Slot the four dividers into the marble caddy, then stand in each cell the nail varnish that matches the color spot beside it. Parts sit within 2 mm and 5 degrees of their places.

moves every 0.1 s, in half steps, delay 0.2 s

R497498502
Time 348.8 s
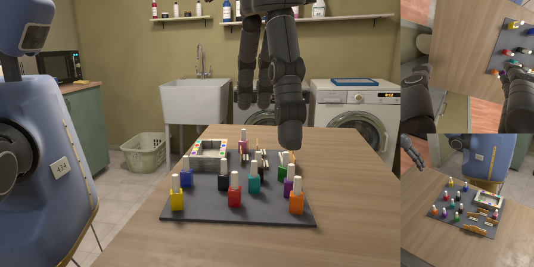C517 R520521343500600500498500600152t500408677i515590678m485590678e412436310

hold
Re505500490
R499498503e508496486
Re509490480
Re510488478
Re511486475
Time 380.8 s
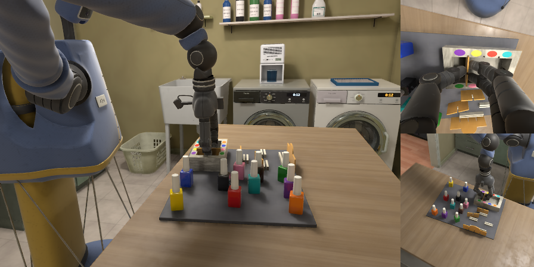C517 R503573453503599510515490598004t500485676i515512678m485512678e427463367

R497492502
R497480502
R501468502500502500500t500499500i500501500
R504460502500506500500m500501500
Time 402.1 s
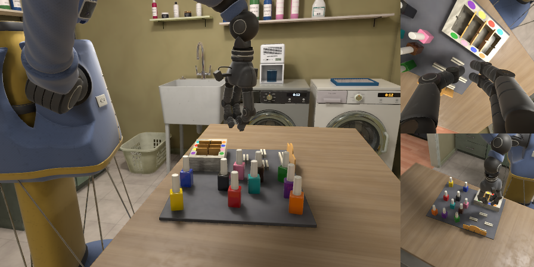C517 R530556461495600508451491587009t500483677i515515678m485515678e447441393

R581502475498434497500e559510537
R579506476498436497500e560518534
R574508476499436498500e560520534
R565516480499442498500e554516535
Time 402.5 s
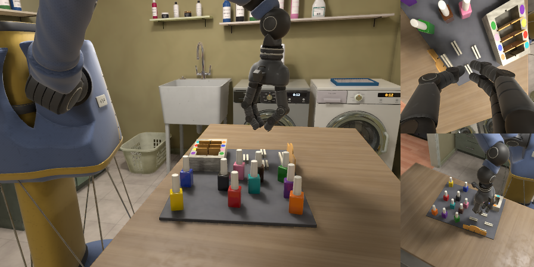C517 R548556454492600505416491554009t500484677i515515678m485515678e459442402

R553522484499452498500
R536524490499468498500
R517522497501484497500e522524498
R502516499e512528486
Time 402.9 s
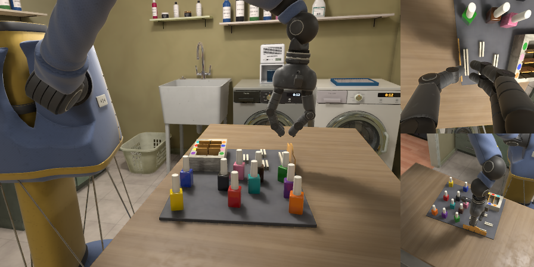C517 R561560450491600502402490518009t500484677i515515678m485515678e468443409

Re507518489
hold
hold
hold
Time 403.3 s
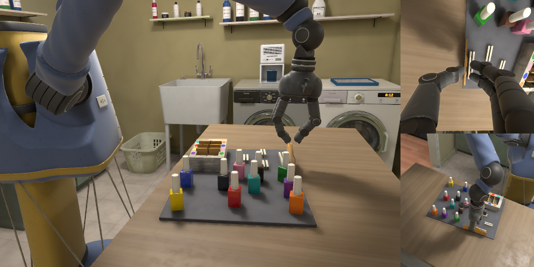C517 R562563449491600502401491514009t500484677i515515678m485515678e469446407

R499504505t500498500i500502500m500502500
R500512507
R499520505497502499500i500502500
R498524504
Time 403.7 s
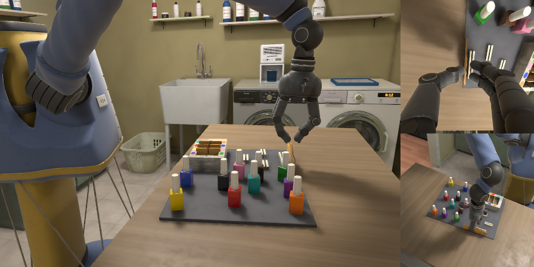C517 R562564450492600502401491514011t500483677i515516678m485516678e470447407

R498520504
R497512502
R497504502
hold
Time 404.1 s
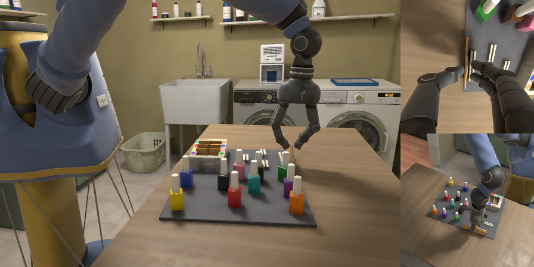C517 R563569450492600501401492515013t500482677i515517678m485517678e471448407

hold
Rt500505500i500496500m500495500
R498498501t500506500i500495500m500494500
Rt500506500i500495500
Rt500506500i500495500m500494500
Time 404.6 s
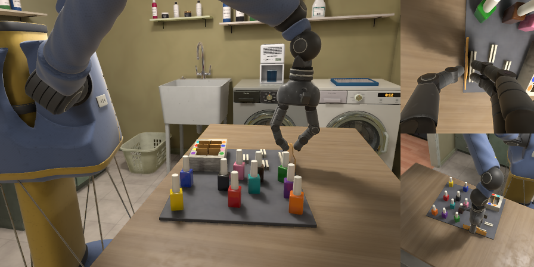C517 R562570450492600501401492515009t500484677i515516678m485515679e471449407

R499494503t500505500i500495500m500494500
R498486504t500501500i500495500m500499500
R495474503t500506497i500496498m500496498
R481454504t500514493i500491495m500490495
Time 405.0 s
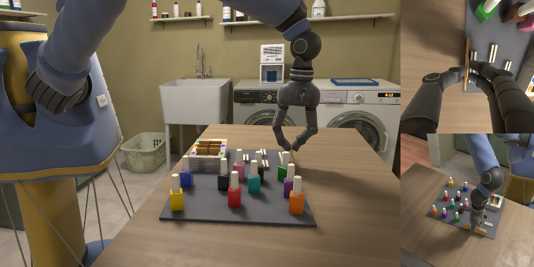C517 R562569450492600501401492515000t500488678i515511679m485510679e471448407

R465440507502500499500t500521489i500487493m500484492
R437438512503500501500t500522489i500485493m500483492e455482471
R418444515e446486460
R405456517i500485493
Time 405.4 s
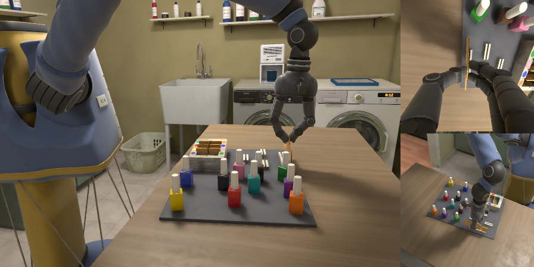C517 R558560451493600502401492515000t500490676i515510678m485510678e464443404

R399466519503500501500
R398476520
R395484519e443508453
R395490519502498503500e448514452
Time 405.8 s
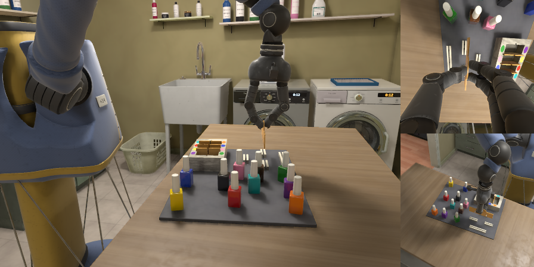C517 R538552455493600503401493515000t500490676i515510678m485510678e449441394

R398494520e449518451
R405498517504500502500e454516458
R416504516e453504472
R434512514e461490489
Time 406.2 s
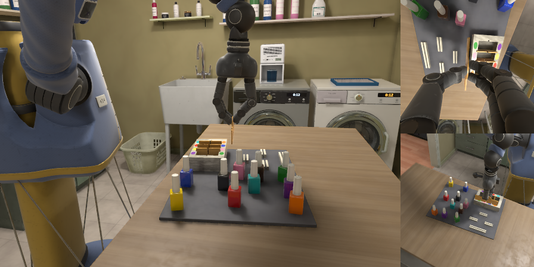C517 R517550459493600504401492514000t500490676i515510678m485510678e437443385

R455516511e477494493
R476516507
R492516502
R498510501
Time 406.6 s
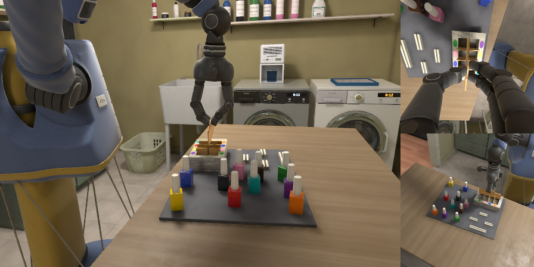C517 R505553461492600505401492514000t500490676i515510678m485510678e432442384

hold
hold
hold
R498500504498498501500
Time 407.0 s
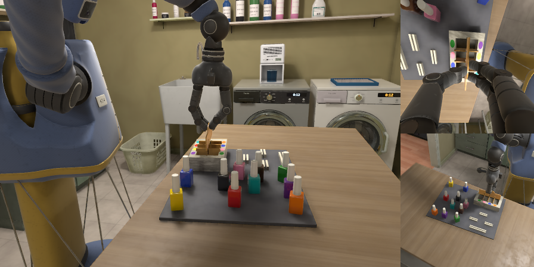C517 R505555461492600505401491514000t500490676i515510678m485510678e432442383

R498504504
R499506503497498499500
R498506501
R497506502
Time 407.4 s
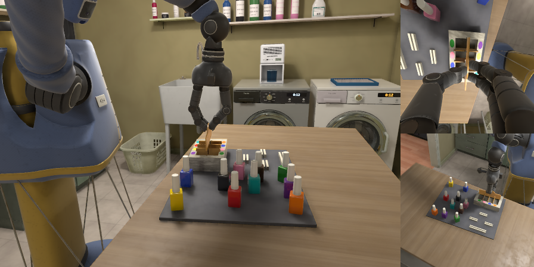C517 R505556461491600504401491513000t500490676i515510678m485510678e433442384

R497506502
R499502503
hold
hold
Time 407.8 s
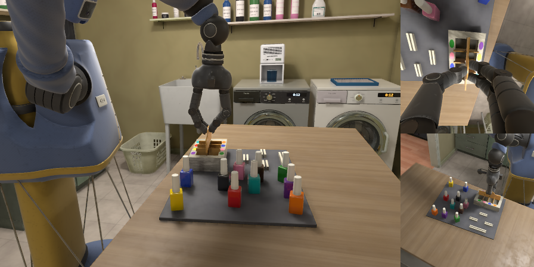C517 R504558461492600504401491513000t500490676i515510678m485510678e434442384

hold
R499502503
R499506503500502500500
R498506501
R497502499
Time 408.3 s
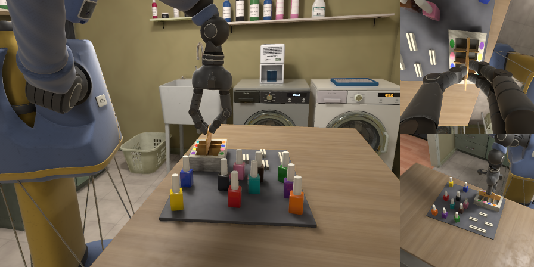C517 R505559461492600504401491513000t500490676i515510678m485510678e435443384

R497500499497500499500
R499500503496500500500
R499500505496500500500
R499500505496500500500
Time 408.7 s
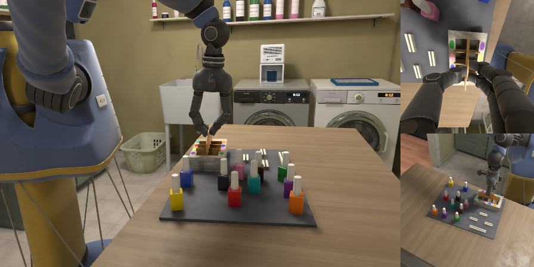C517 R505560461492600503401491514000t500490676i515510678m485510678e436442385

R498500504
hold
hold
hold
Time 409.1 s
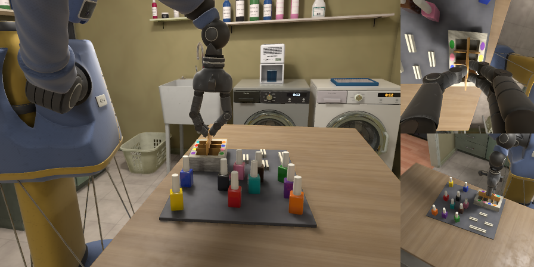C517 R505561461491600500401491514000t500490676i515510678m485510678e437441387

R497502502499500498500
R498508504
R498510504497500499500
R497508502
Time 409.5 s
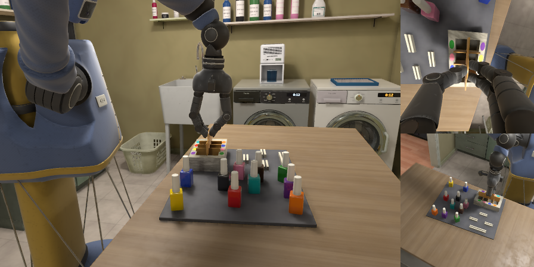C517 R505562461492600500401492514000t500490676i515510678m485510678e437441387

R497504502
hold
hold
hold
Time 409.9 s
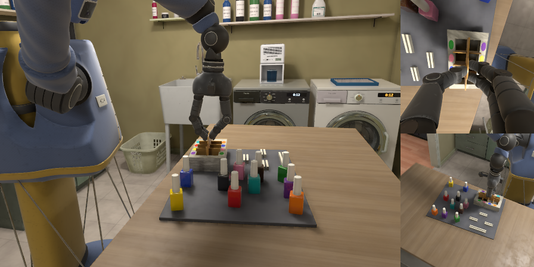C517 R505563461492600499401492514000t500490676i515510678m485510678e438441387

R499506503
R498514501
R498518501
R498514501502500499500
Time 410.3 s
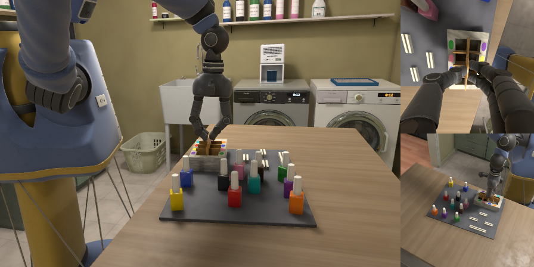C517 R505565461492600499401492514000t500490676i515510678m485510678e439442387

hold
hold
hold
Rt500510496i500492497m500491497
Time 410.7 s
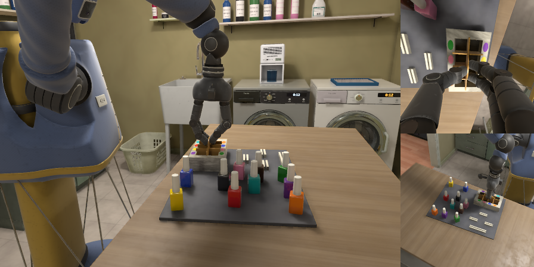C517 R505567461492600500401492514000t500491676i515510678m485510678e439443386

Rt500499500i500499500m500499500
Rt500498500i500501500m500501500
Rt500497500i500502500m500502500
Rt500497500i500504500m500504500
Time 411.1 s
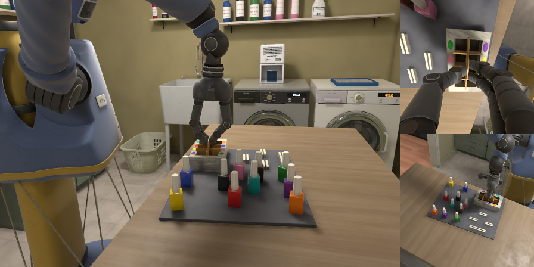C517 R505567461492600500401492514000t500489677i515511678m485511679e439443386

Rt500491500i500508499m500508499
Rt500486500i500511499m500511499
Rt500485501i500507500m500508500
Rt500487501m500504500
